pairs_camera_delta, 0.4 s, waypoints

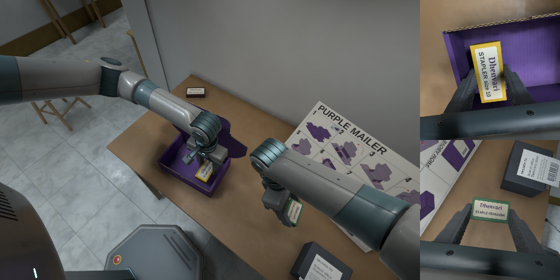R 244 212 606, 43 67 61, -51 73 -45, 69. L -7 106 772, 2 54 84, -86 -42 29, 49. Base. Camera 1568, -3 -53 -84

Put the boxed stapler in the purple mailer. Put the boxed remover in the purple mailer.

R: position x=+0 y=+0 z=+0 rotation rx=-0.1 ry=+0.0 rz=+0.0 grip=-2 | L: position x=+0 y=+20 z=+33 rotation rx=+0.1 ry=+0.4 rz=-0.2 grip=-2 | base forward=+0 left=+0 turn_left=+0.0
